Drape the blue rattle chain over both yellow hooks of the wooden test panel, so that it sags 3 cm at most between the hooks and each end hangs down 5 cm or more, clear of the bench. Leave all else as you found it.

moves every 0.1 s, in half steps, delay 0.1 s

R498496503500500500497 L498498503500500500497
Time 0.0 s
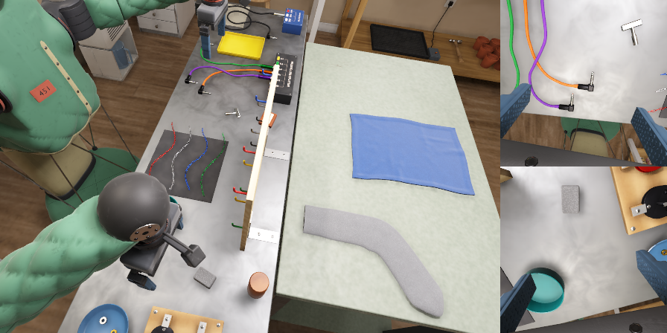C557 R468641289500600500474500404110e364639241 L478631442500600500474500403110e467631555

R499496509500498500500 L498500499500502500500
R497496518500492500493e512492504 L499504492500504500488e503492492
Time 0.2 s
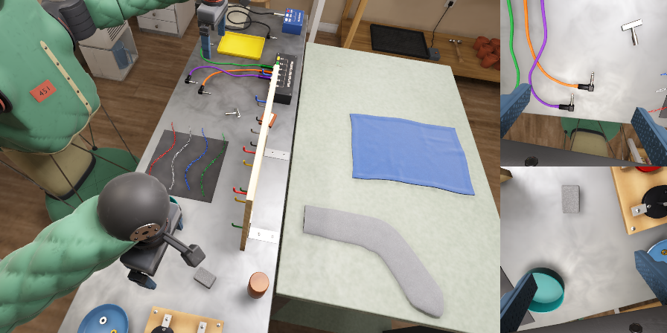C557 R468641289500600500474500404107e364639241 L478631442500600500474500404107e467631555

R498498538500484500500e511476505 L497512480500510500500e504484491
R495496558500476500489e514462508 L494518467500516500488e508476481
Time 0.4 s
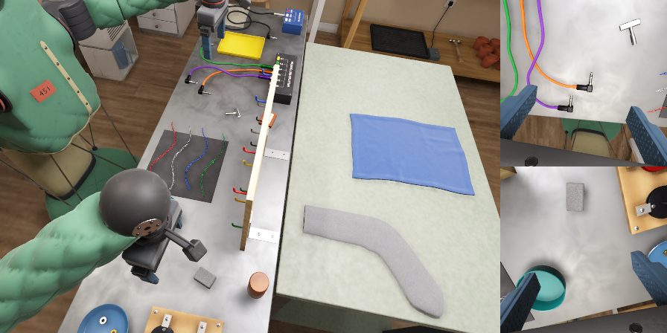C557 R468642291500600500477500403100e365639241 L478632441500600500472500404098e467630554

R494498577498470499500e520454510 L493528451500522500500e513472472
R495500583498466499490e523452512 L494536439500526500487e515464462
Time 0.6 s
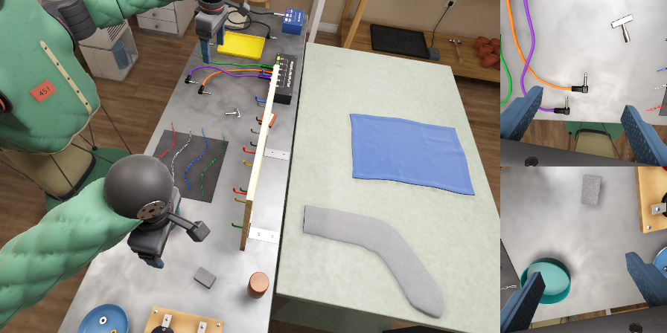C557 R468642298500600500487500401089e365634241 L478634436500600500465500406086e468627553

R495504587500462500500e531464515 L494540432498530499500e515460459
R496508585502462501491e542486517 L495540430498532499484e518466451
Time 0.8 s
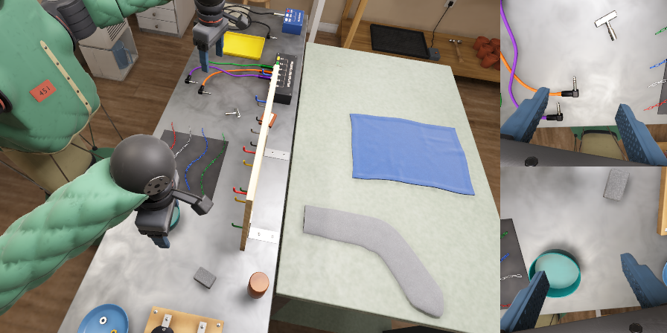C557 R467642307500600499500499400079e367629242 L477639429500600501456501410073e469623550

R496514585502464501500e548502519 L495538430498532499500e526490443
R496520585500464500493e549508520 L494540429500532500487e533512433
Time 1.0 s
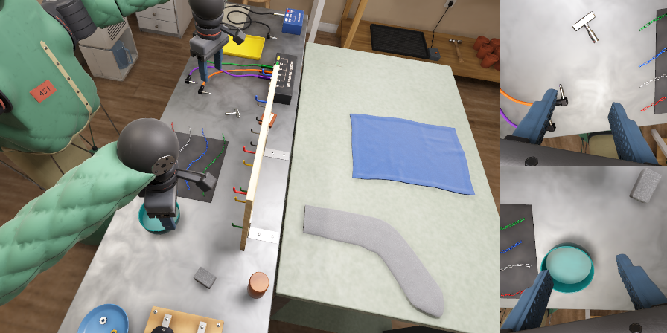C557 R467643316500600500514500401070e370627244 L477643422500600501446501416057e470618545

R497526584500462500500e549512520 L494542429499532502500e534524428
R495532583500462500493 L492542428499532502485e532526432
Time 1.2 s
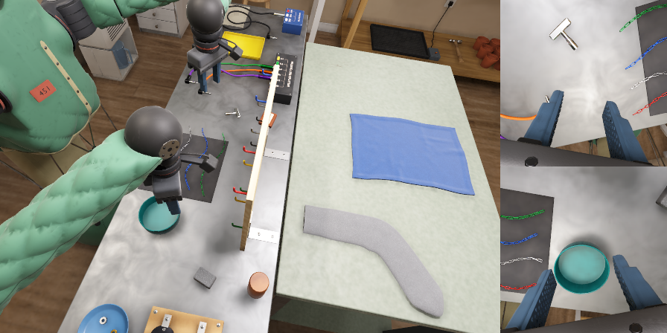C557 R466646324500600499527499404063e374627245 L477648414500600501436501423044e474618538

R494536577501464498500 L493540431498530499500
R494540574501464498494 L493542434498532499495
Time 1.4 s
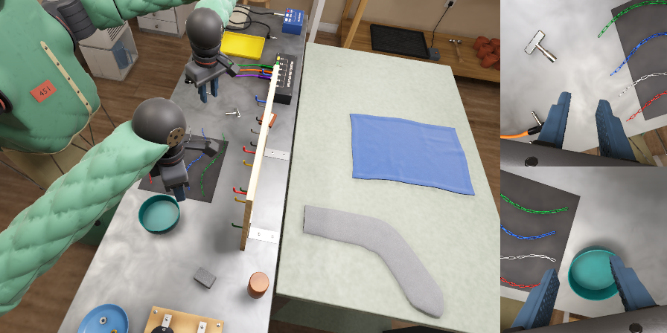C557 R466649331500600499537499407056e379628247 L476651408499600501430500429029e477620531

R495544570502464501500 L494544439498530499500
R496548568502464501500 L494544447498528499500
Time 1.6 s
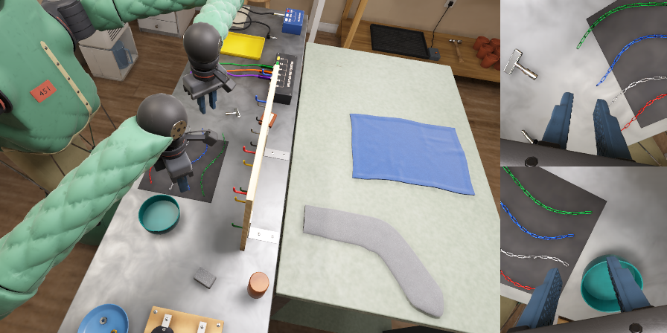C557 R466655340501600500552499414050e383630249 L476657399500600501420500440024e479623524

R496552561500466500500 L497542456498524499500
R496550554500468500500e537524521 L497542463500522500500
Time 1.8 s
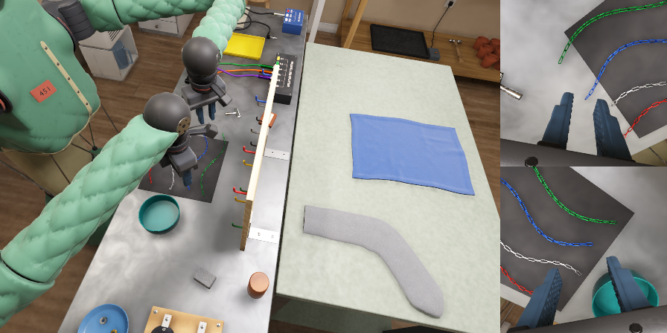C557 R465660347500600500562500422050e387633251 L475662394500600500415500448024e481626519

R498542540500474500500 L496534475500518500500
R499528526500482500500 L496522485500512500500
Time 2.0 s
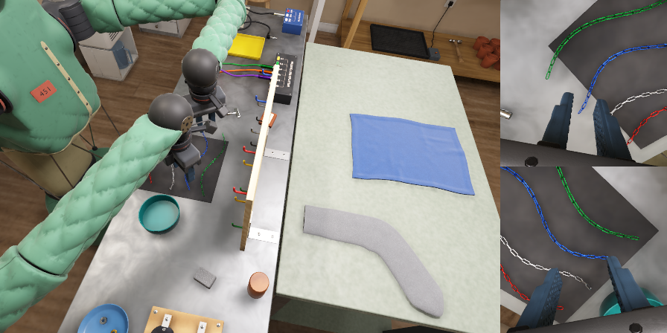C557 R465666352500600500571500429050e390635253 L475667390500600501411500454024e483628515

R497514515500490500500 L497510493498506499500e503508492
hold
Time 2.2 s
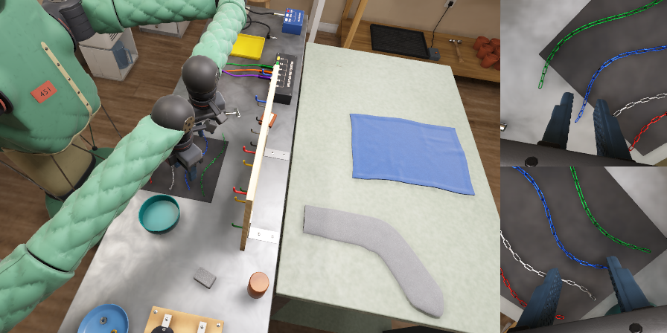C557 R465669354500600500574500433050e392636254 L475669388500600501409500458024e483630513

hold
R499498502
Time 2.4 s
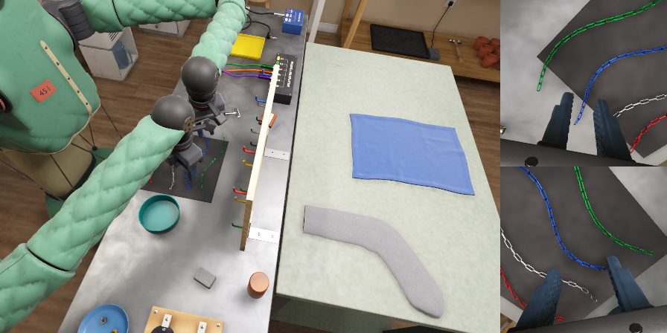C557 R465669354500600500575500434050e392636254 L475669388500600500409500458024e483630513

hold
hold
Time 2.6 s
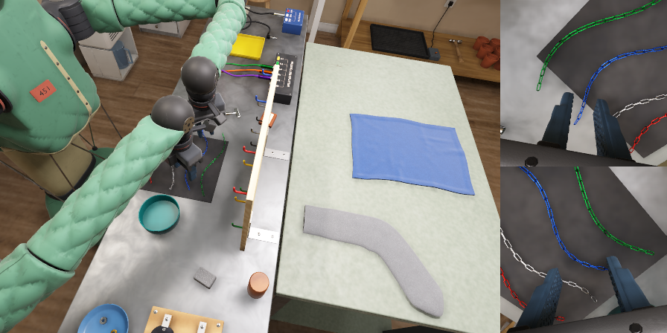C557 R465669354500600500575500434050e392636254 L475669388500600500409500458024e483630513

hold
R498494503 L498494503
hold
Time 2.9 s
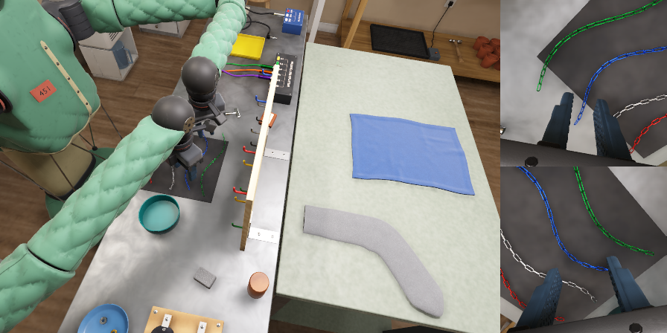C557 R465669354500600500575500434050e392636254 L475669388500600500409500458024e483630513

L498494503
hold
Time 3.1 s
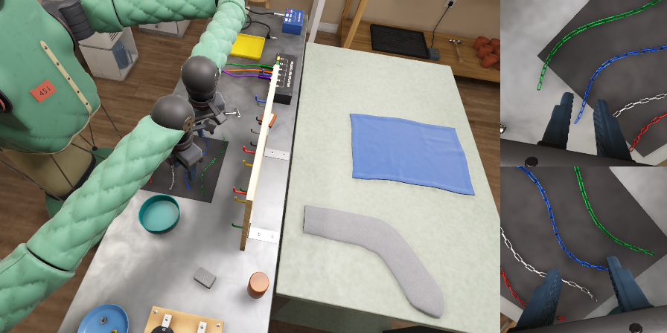C557 R465669354500600500575500434050e392636254 L475669388500600500409500458024e483629513

hold
R498498503500500500494 L498500503
R498502503 L496504502
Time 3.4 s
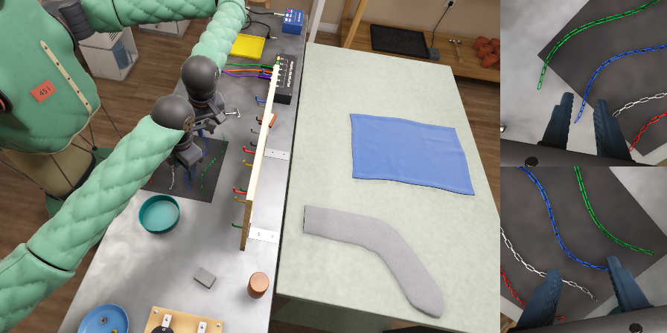C557 R465669354500600500575500434050e392636254 L475669388500600500409500458024e483629513

R498506503500500497500 L497506500
R498508503 L497508500
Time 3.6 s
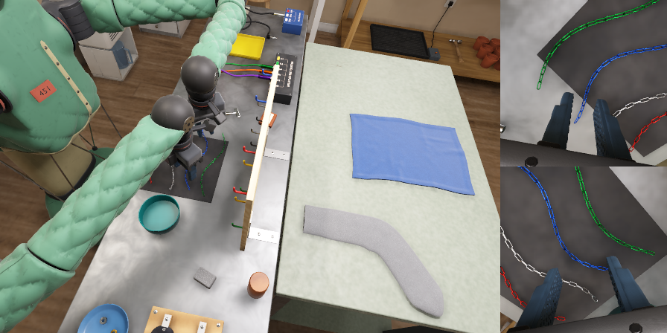C557 R465669354500600500575500434050e392636254 L475669389500600500409500458024e483630513

R498508503 L497510500
R499508502 L496510502
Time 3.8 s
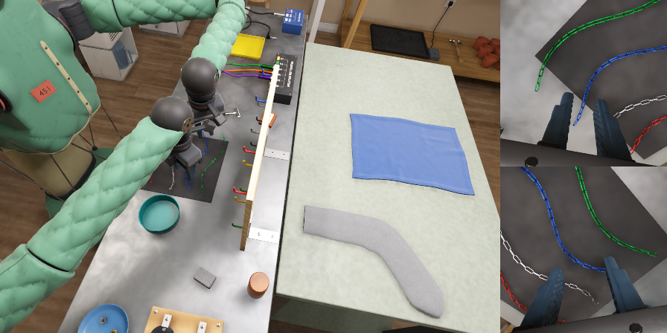C557 R465670354501600500575499434044e392637254 L475670388500600500409500458024e483630513

R499508502 L496508502
R498508503 L499508502
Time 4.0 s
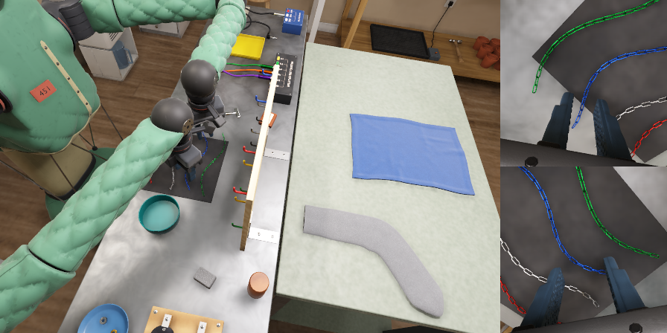C557 R465672354501600500575499434044e392638254 L475672388500600500409500458024e483631513

R498508503 L499508502
R499506502 L499508502
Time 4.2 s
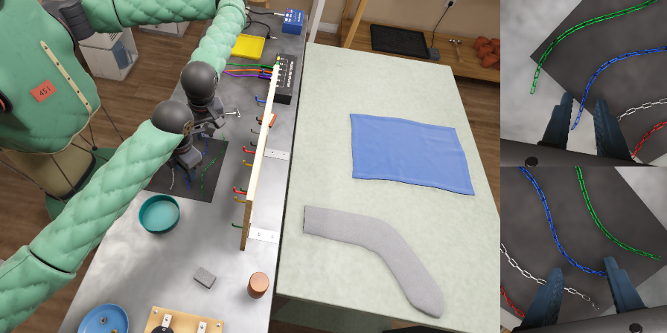C557 R465673354501600500575499434044e392638254 L474672388500600500409500458024e483632513

R499504502 L499504502
R498504503 L499504502
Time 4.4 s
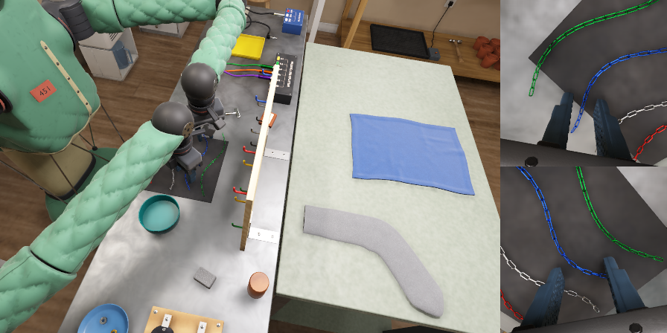C557 R465674354501600500575499434044e392639254 L474674388500600500409500458024e483632513

R498502503 L498502503
R498502503 L498502503
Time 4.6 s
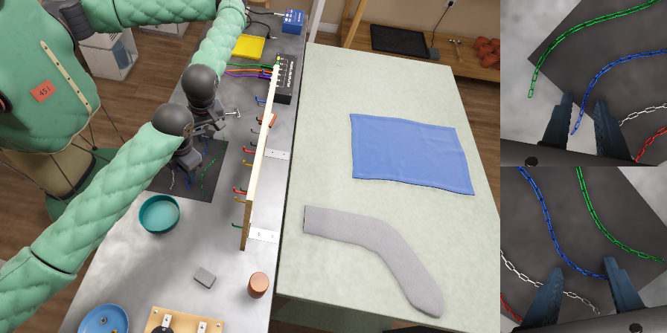C557 R465675354501600500575499434044e392639254 L475675388500600500409500458024e483633513

R499496502 L499498502
hold
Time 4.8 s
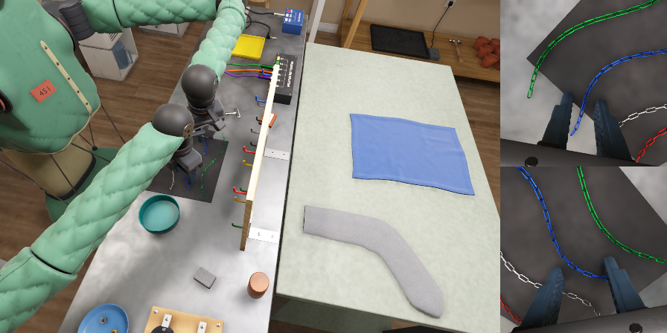C557 R465675354501600500575499434044e392639254 L474675388500600500409500458024e483633513

hold
hold
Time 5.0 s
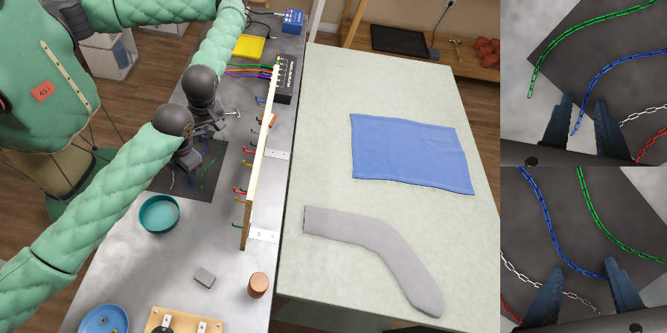C557 R465675354501600500575499434044e392639254 L474675388500600500409500458024e483633513

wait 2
R498498503500500500497 L499498502500500500497
hold
R500496503
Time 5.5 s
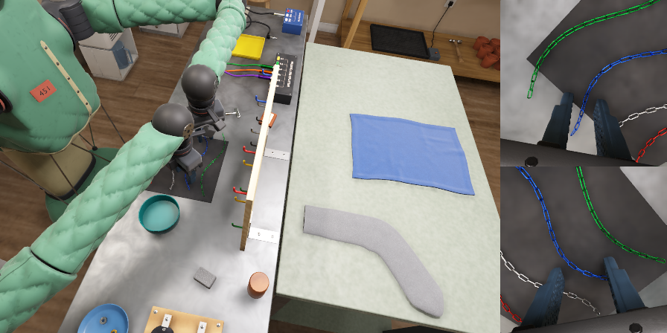C557 R465675354501600500575499434044e392639254 L475675388500600500409500458024e483633513

R500496503500500500460 L498496503500500500479
hold
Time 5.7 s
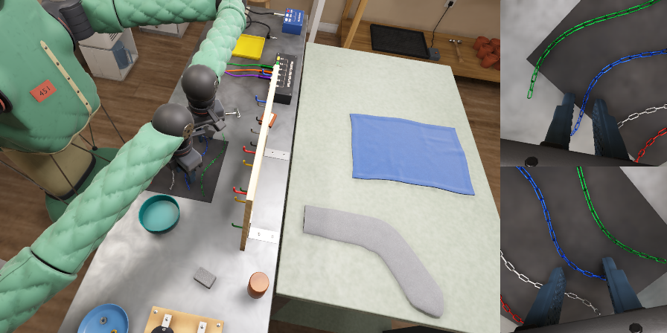C557 R465675354501600500575499434041e392639254 L475675388500600500409500458021e483633513

hold
L499498502
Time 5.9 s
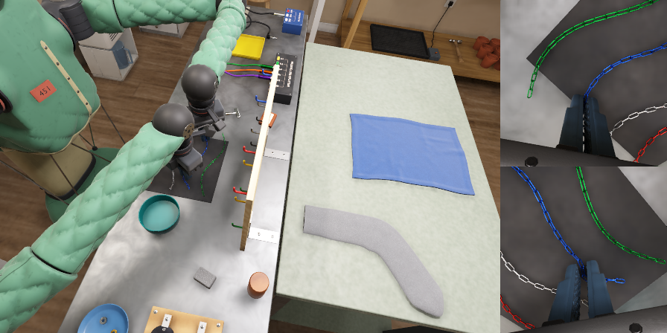C557 R465675354501600500575500434004e392639254 L474675388500600500409500458004e483633513

hold
hold
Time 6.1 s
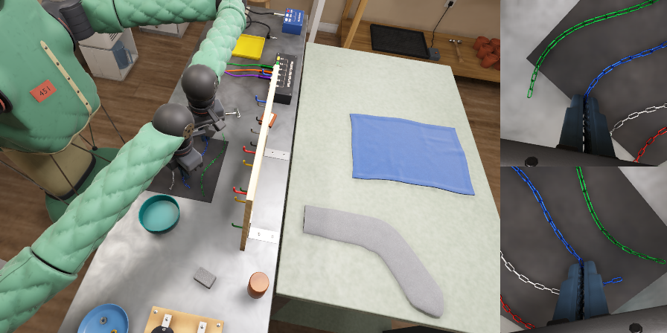C557 R465675354501600500575500434004e392639254 L474675388500600500409500458004e483633513

hold
hold
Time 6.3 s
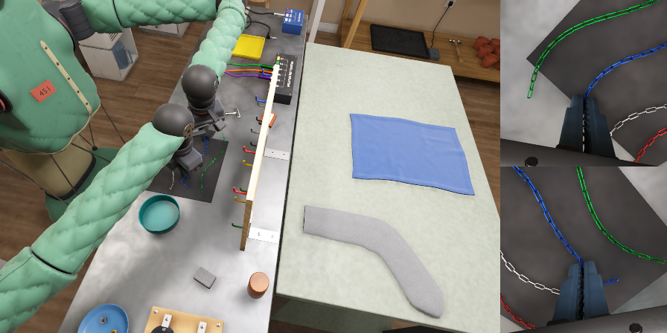C557 R465675354501600500575500434004e392639254 L474675388500600500409500458004e484633513

hold
hold
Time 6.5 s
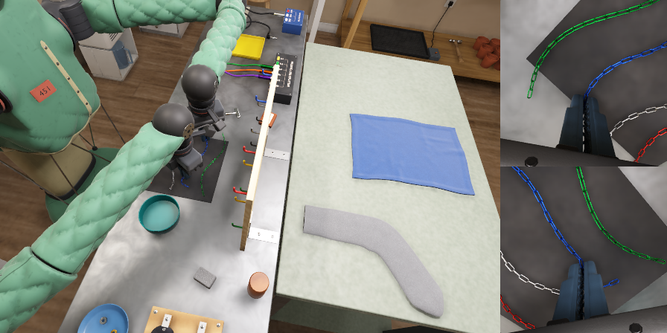C557 R465675354501600500575500434004e392639254 L474675388500600500409500458004e484633513

hold
hold
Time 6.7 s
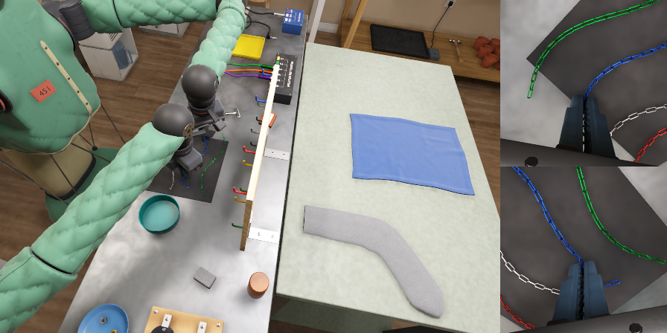C557 R465675354501600500575500434004e392639254 L474675388500600500409500458004e484633513

hold
hold
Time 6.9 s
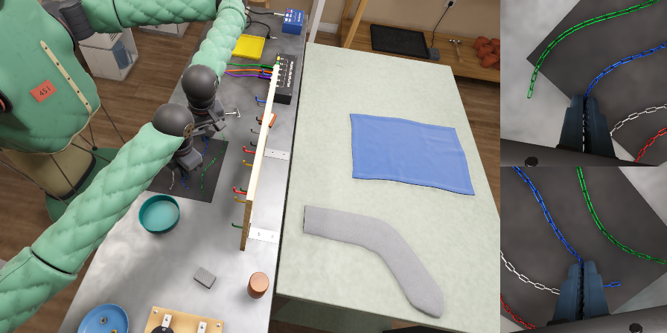C557 R465675354501600500575500434004e392639254 L474675388500600500409500458004e484633513

hold
hold
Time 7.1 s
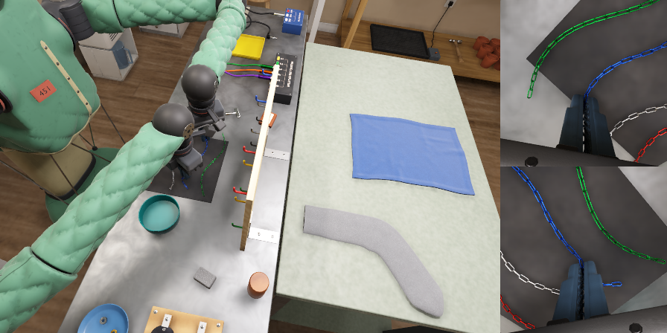C557 R465675354501600500575500434004e392639254 L474675388500600500409500458004e484633513

hold
hold
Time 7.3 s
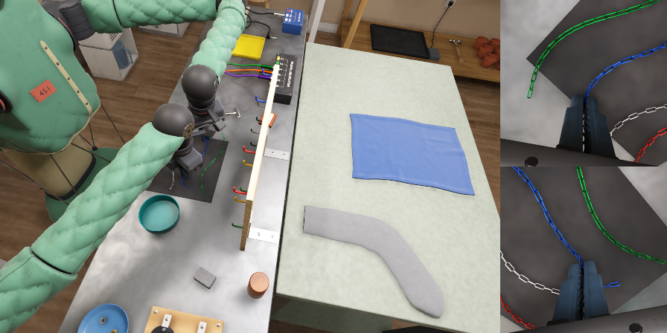C557 R465675354501600500575500434004e392639254 L474675388500600500409500458004e484633513

hold
hold
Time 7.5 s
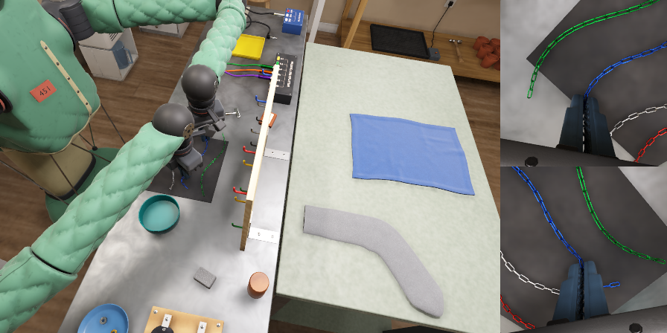C557 R465675354501600500575500434004e392639254 L474675388500600500409500458004e484633513

hold
hold
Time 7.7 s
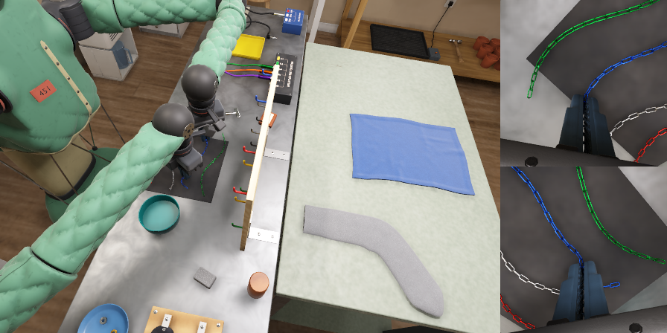C557 R465675354501600500575500434004e392639254 L474675388500600500409500458004e484633513

hold
hold
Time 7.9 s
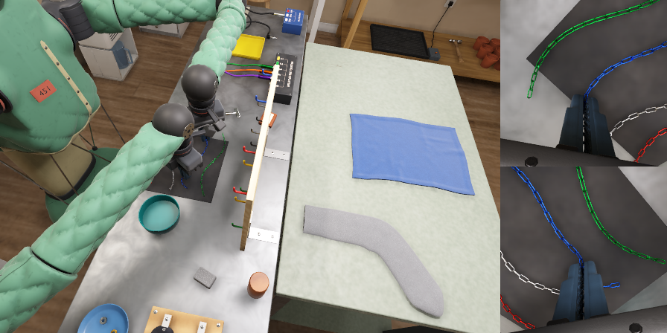C557 R465675354501600500575500434004e392639254 L474675388500600500409500458004e484633513

hold
hold
hold
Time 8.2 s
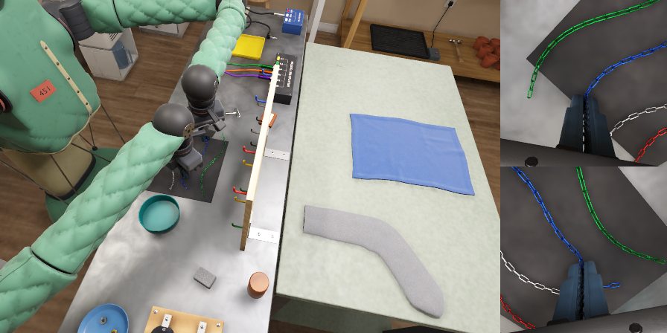C557 R465675354501600500575500434004e392639254 L474675388500600500409500458004e484633513

hold
hold
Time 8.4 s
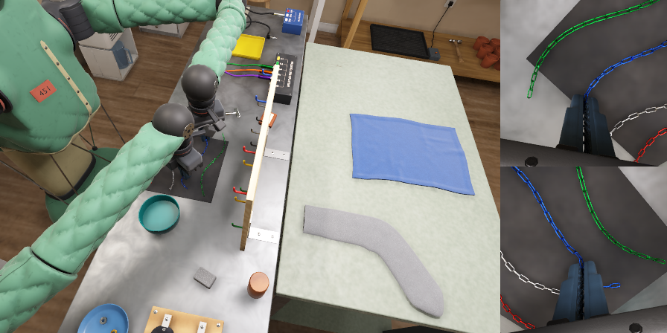C557 R465675354501600500575500434004e392639254 L474675388500600500409500458004e484633513

R498486503500502500500 L499486502497498500500
R498470503503508500500 L499470502497496500500
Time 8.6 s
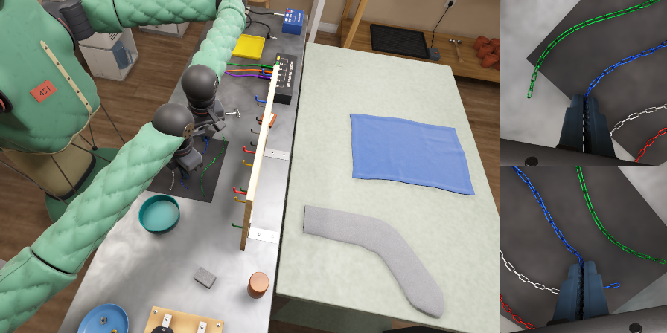C557 R465675354501600500575500434004e392639254 L474675388500600500409500458004e484633513

R498444503506514499500 L497444500494494501500
R499424502507520497500 L497424498493490500500
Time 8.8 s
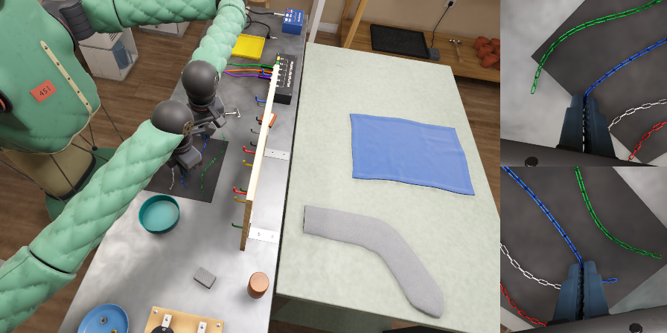C557 R465672355501600501573500432004e392638254 L475672388500600499410499457004e483632513

R506410492507524490500 L504410488489488492500
R513404478508524481500e475470487 L510406475486488485500
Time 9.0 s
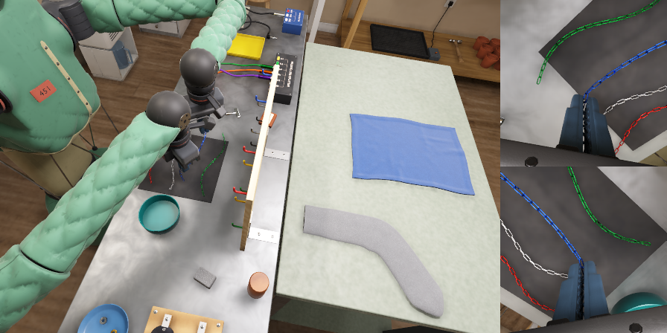C557 R465665354502600503569501427004e391636254 L474665388499600497411498454004e483629514

R519418462507518473500e461476479 L515420462486490475500
R526438453503512465500 L520438451486492468500
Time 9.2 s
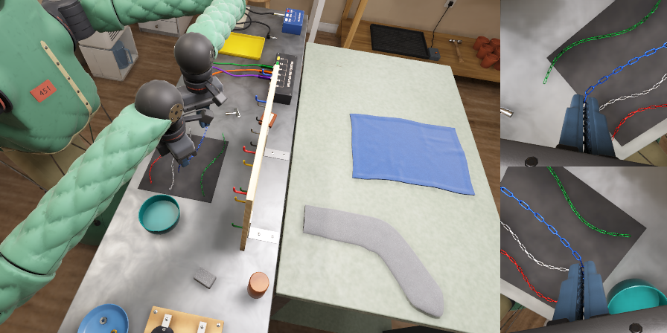C557 R466655352508600506562500421004e388632252 L476655385505600492413500450004e483624512

R529454449501506461500 L523452447485494462500
R530460448502504460500 L524460449485496462500e499466467
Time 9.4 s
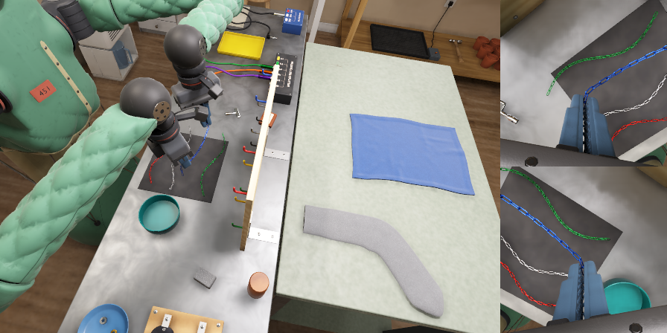C557 R470647346524597506557492418004e383630249 L478647379519597486416509447004e483619509

R529464449501504461500 L525462451486496461500
R529462452501504461500 L525462451488496462500
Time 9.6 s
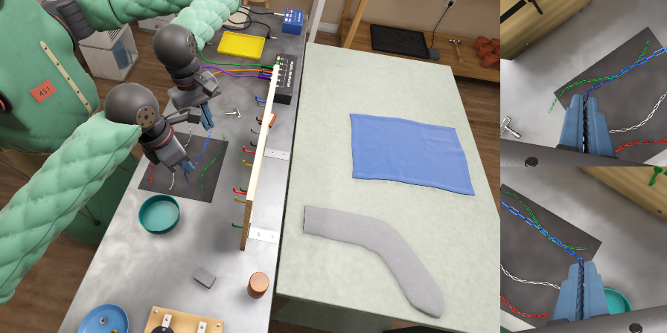C557 R473644340537593507554485417004e377631246 L481644373533593482419518445004e482615506

R529462452501506461500 L522462452487496464500
R529462449499506460500 L522462452487496464500
